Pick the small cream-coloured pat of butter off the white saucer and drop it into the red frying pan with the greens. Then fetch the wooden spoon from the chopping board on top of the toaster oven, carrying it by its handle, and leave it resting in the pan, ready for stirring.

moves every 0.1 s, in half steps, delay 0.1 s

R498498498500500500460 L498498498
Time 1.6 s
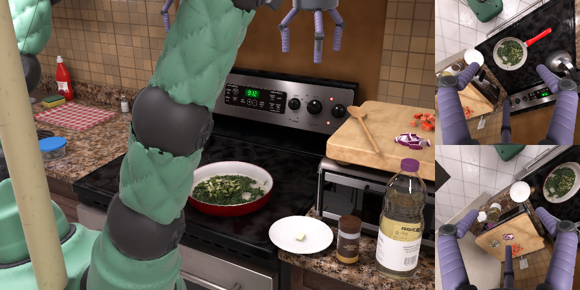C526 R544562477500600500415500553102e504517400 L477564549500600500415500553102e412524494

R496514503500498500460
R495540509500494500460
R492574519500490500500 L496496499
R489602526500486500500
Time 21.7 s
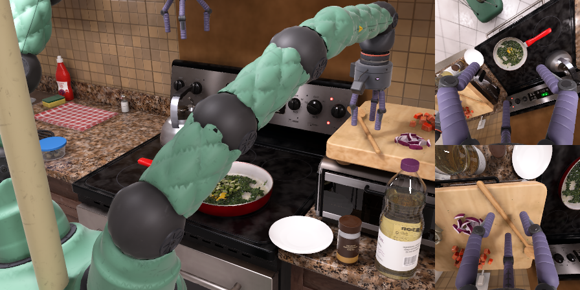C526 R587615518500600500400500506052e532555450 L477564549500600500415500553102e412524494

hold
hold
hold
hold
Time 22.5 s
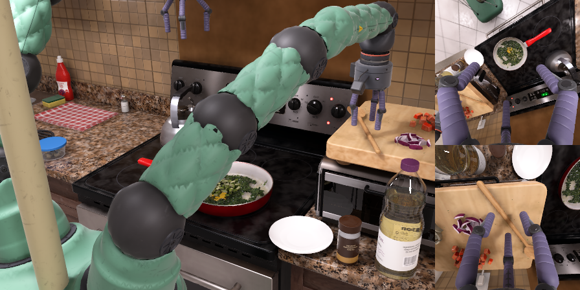C526 R587615518500600500400500506052e532555450 L477564549500600500415500553102e412524494

hold
hold
hold
hold
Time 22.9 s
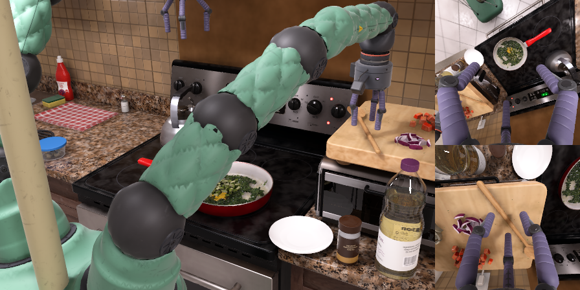C526 R587615518500600500400500506052e532555450 L477564549500600500415500553102e412524494

hold
hold
hold
hold
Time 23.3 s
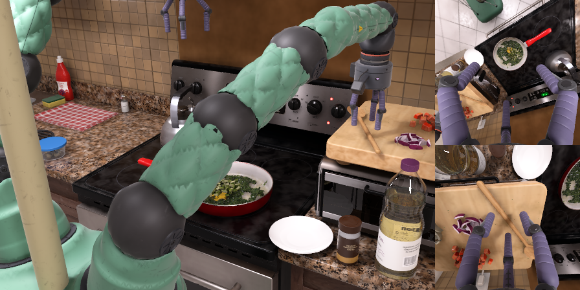C526 R587615518500600500400500506052e532555450 L477564549500600500415500553102e412524494

hold
hold
hold
hold
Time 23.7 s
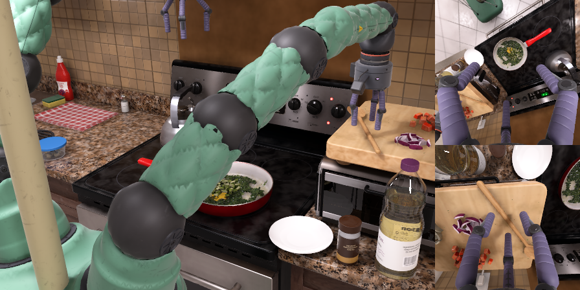C526 R587615518500600500400500506052e532555450 L477564549500600500415500553102e412524494

hold
hold
hold
hold
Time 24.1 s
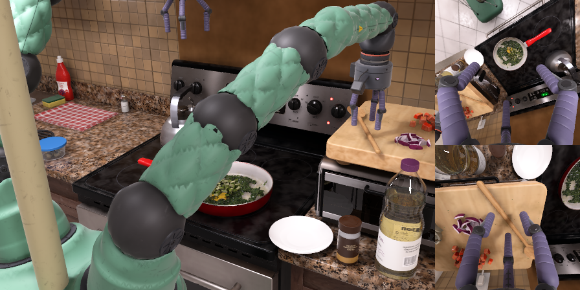C526 R587615518500600500400500506052e532555450 L477564549500600500415500553102e412524494

hold
hold
hold
R508516501500500498500
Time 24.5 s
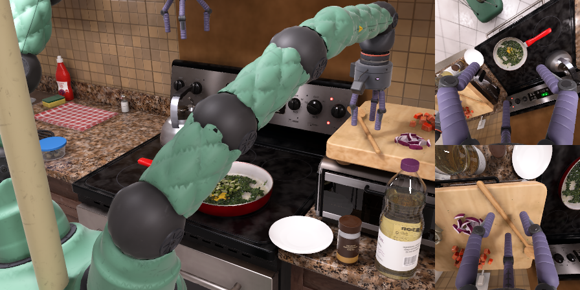C526 R587615518500600500400500506052e532555450 L477564549500600500415500553102e412524494

R516534502
R518550502
R510550501
R502532500
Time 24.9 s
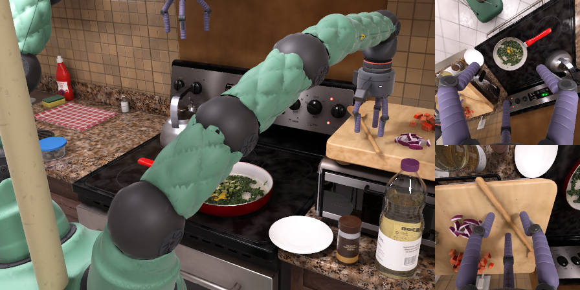C526 R590621519500600500400500506052e533558451 L477564549500600500415500553102e412524494

R498514498
hold
R496498497500500500460
R496498497500500500460
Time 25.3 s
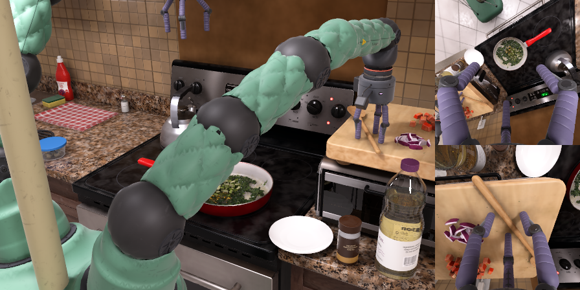C526 R590624519500600500400500506052e534559451 L477564549500600500415500553102e412524494

R496498499500500500460
hold
R498496498500500500460
hold
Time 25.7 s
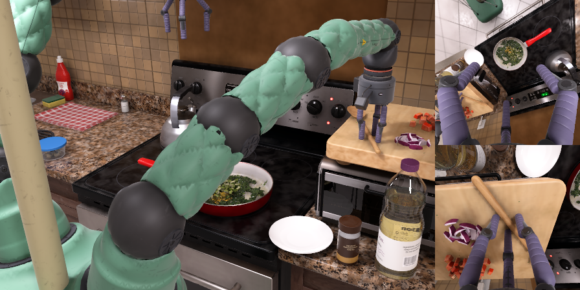C526 R590624519500600500400500506024e534559451 L477564549500600500415500553102e412524494

hold
hold
R496494497
R491480495
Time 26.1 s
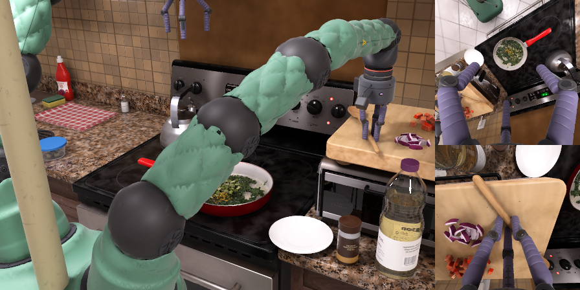C526 R591624519500600500400500506018e534560451 L477564549500600500415500553102e412524494

R485464494
R481446492
R479440491
R483454494
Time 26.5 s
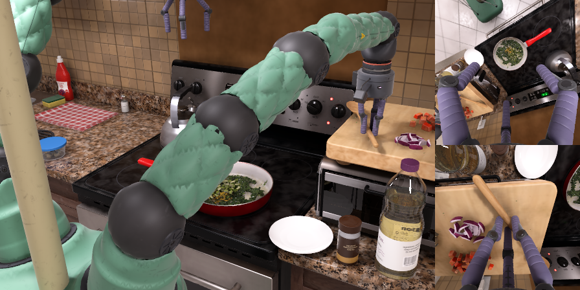C526 R589620518500600499400500506018e533557450 L477564549500600500415500553102e412524494

R487474496
hold
hold
hold
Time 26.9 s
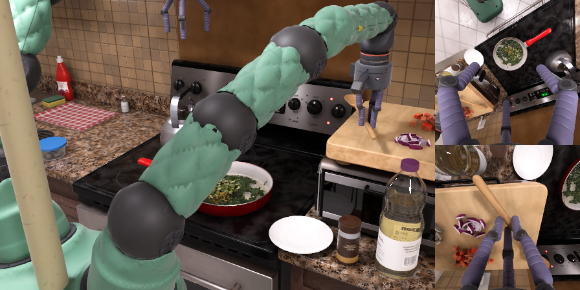C526 R587615518500600499400500506018e532554449 L477564549500600500415500553102e412524494

hold
hold
R473490512500504500500
R447484527498506500500
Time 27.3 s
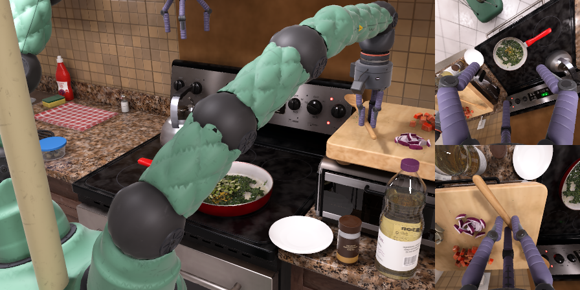C526 R587615518500600499400500506018e532554449 L477564549500600500415500553102e412524494

R411484544496512501500
R386490552496514501500
R372506552494516501500
R369522544494516501500
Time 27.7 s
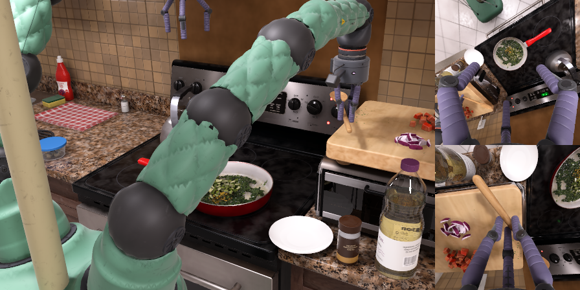C526 R573613525500600497401500512018e527552452 L477564549499600500415500553102e412524494

R371546533494518503500
R376564525494518503500
R380576520494518503500
R383582516494518503500
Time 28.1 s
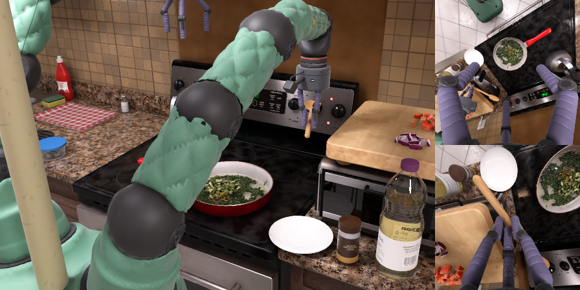C526 R552622532499600493403500523018e519548455 L477564549500600500415500553102e412524494

R385584513496518503500
R384586511496516503500
R384586511496516503500
R384586511494516503500
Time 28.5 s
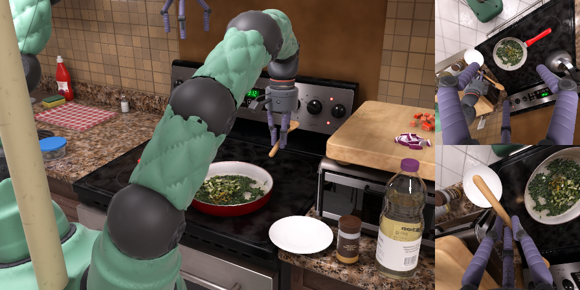C526 R533636535497599491405500532018e514549458 L477564549500600500415500553102e412524494

R387586513494518503500
R387588513494518503500
R386586511494518503500
R386586511494518503500
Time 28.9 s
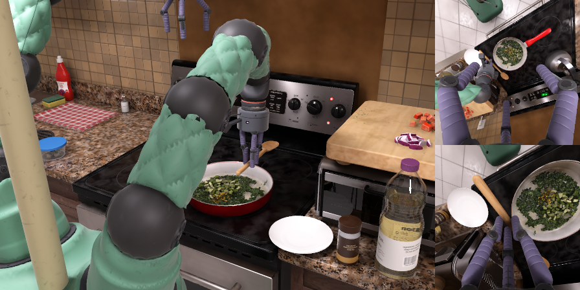C526 R515651538494599487409500542018e508554465 L477564549500600500415500553102e412524494

R390586511496518503500
R403588511496516503500
R424584506498512502500
R448578505
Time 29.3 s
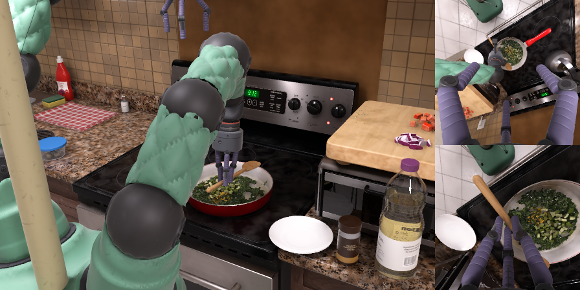C526 R497667540492598484414501551018e501561472 L477564549500600500415500553102e412524494

R472566502500504500500
R486558498
R496538497
hold
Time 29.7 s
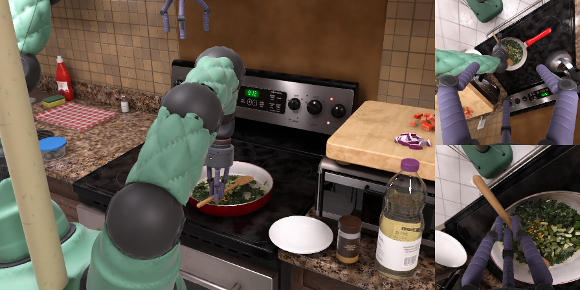C526 R492678541491598484415501553018e498569477 L477564549500600500415500553102e412524494

hold
hold
hold
hold
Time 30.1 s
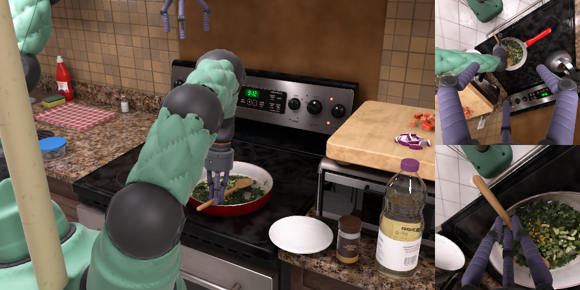C526 R492680541491598484415501553018e498570477 L477564549500600500415500553102e412524494

R502496498
R504496497
hold
hold
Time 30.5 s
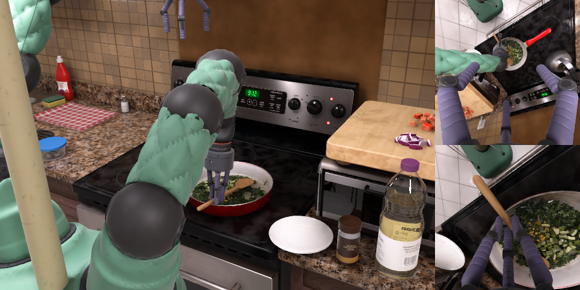C526 R492680541491598484415501553018e498570477 L477564549500600500415500553102e412524494

hold
hold
hold
hold
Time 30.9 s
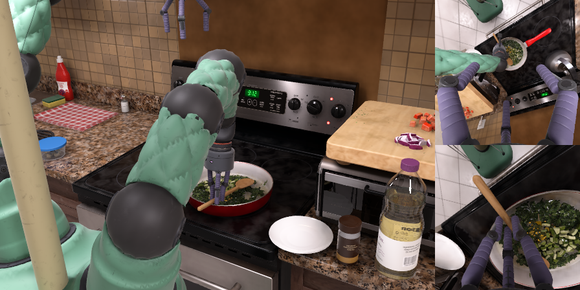C526 R492680541491598484415501553018e498570477 L477564549500600500415500553102e412524494

hold
hold
hold
hold
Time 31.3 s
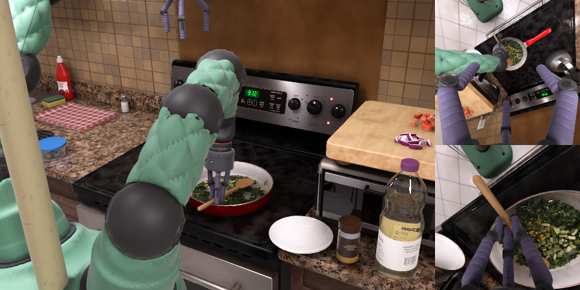C526 R492680541491598484415501553018e498570477 L477564549500600500415500553102e412524494

hold
hold
hold
hold
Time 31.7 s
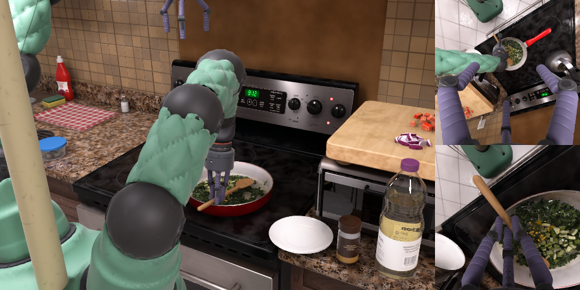C526 R492680541491598484415501553018e498570477 L477564549500600500415500553102e412524494

hold
hold
hold
R499496496500500500520
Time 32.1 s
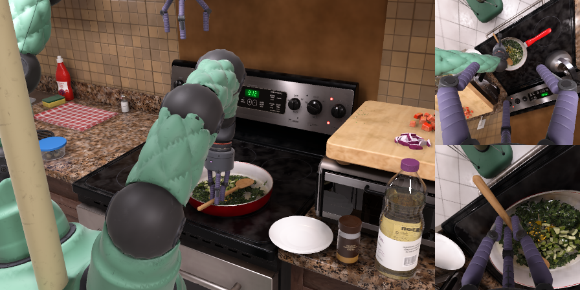C526 R492680541491598484415501553018e498570477 L477564549500600500415500553102e412524494

hold
hold
hold
hold
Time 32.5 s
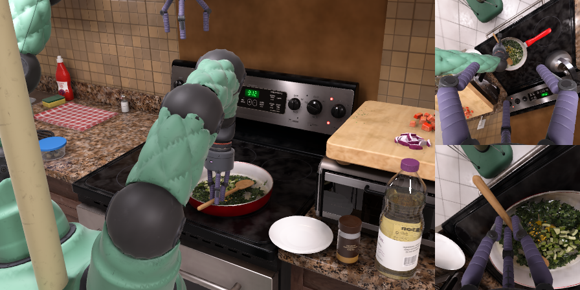C526 R492680540491598484415501553024e498570477 L477564549500600500415500553102e412524494

R500498498
R500492498
R502472500
R504444499502500500540
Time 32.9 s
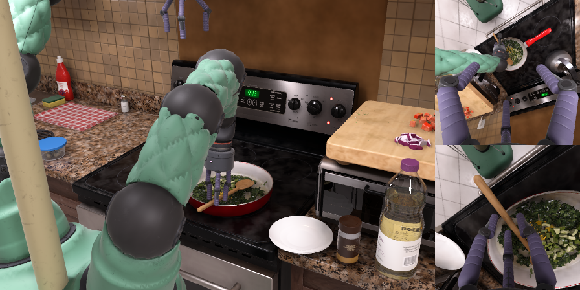C526 R492679540491598484415501553038e498570477 L477564549500600500415500553102e412524494

R505414495502500500540
R508396487500500500540
R511386474500500500540
R513384464498500500540
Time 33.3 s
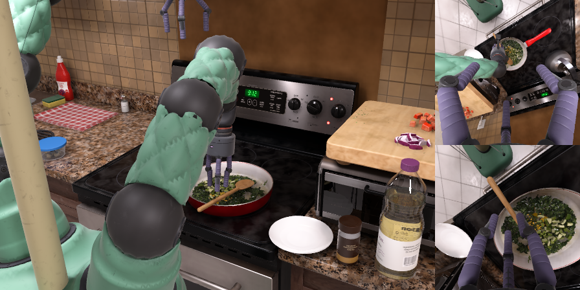C526 R493666540491598485415501553040e499563474 L477564549500600500415500553102e412524494

R514388456498500500540
R514396454498500500540
R513416460500500500524
R508438471
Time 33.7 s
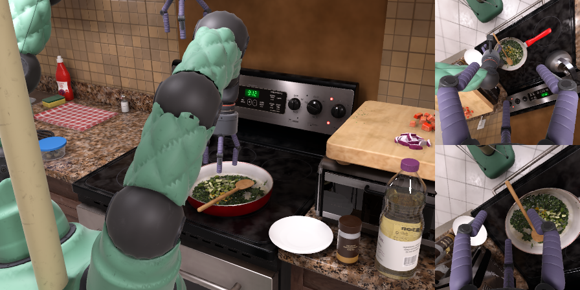C526 R496648533491598485415501553078e500550465 L477564549500600500415500553102e412524494

R504464481
hold
hold
hold
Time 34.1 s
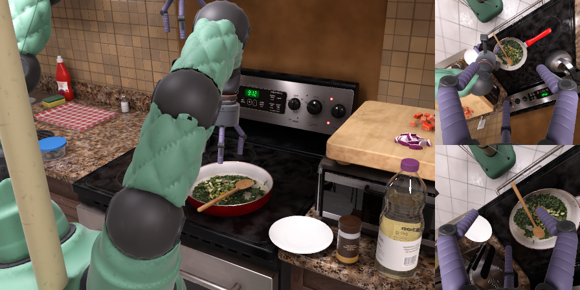C526 R496642531491598485415501553102e500545460 L477564549500600500415500553102e412524494

hold
hold
hold
hold
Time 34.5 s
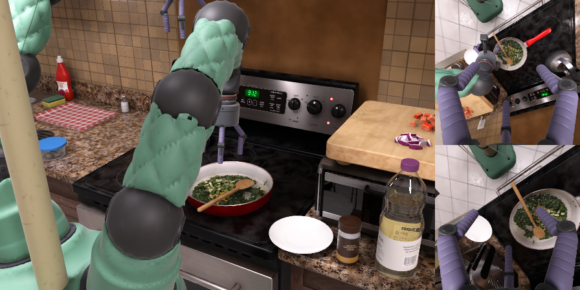C526 R496642531491598485415501553102e500545460 L477564549500600500415500553102e412524494

hold
hold
hold
hold
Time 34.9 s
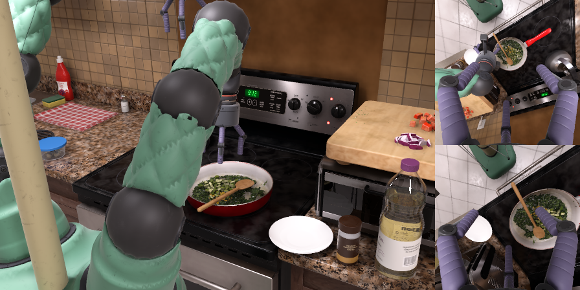C526 R496642531491598485415501553102e500545460 L477564549500600500415500553102e412524494

hold
hold
hold
hold
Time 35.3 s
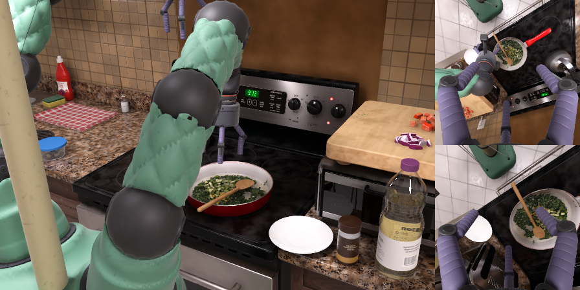C526 R496642531491598485415501553102e500545460 L477564549500600500415500553102e412524494

hold
hold
hold
hold
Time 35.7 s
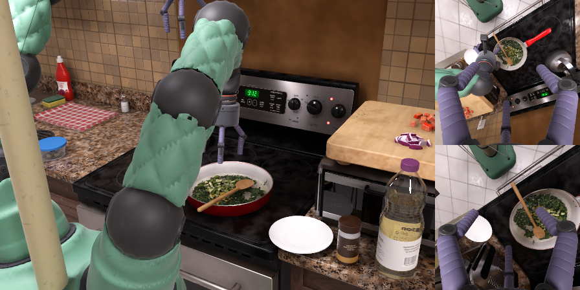C526 R496642531491598485415501553102e500545460 L477564549500600500415500553102e412524494

done
